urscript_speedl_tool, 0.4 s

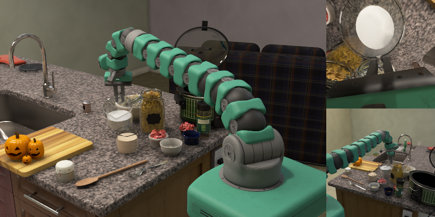R -191 613 1789, 1 98 18, -100 1 1, 15. Camera 763, 0 35 94, 100 1 0

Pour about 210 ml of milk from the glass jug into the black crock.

speedl(in_tool([-0.014, 0.001, -0.083, 0.00, 0.02, 0.00]), a=5)
rq_move(239)
